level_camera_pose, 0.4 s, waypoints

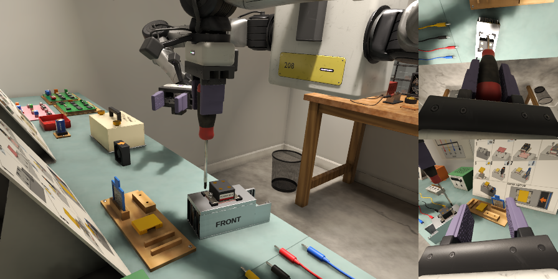R -101 168 734, -31 5 -95, -95 0 31, 52. L 0 117 508, 0 100 0, -37 0 93, 29. Camera 368, 1 34 94, 100 -3 0
R475542434469505405405500531052 L500529377500600500463500593029

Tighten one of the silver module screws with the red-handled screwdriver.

R475542433 L503532378500600500461500592000
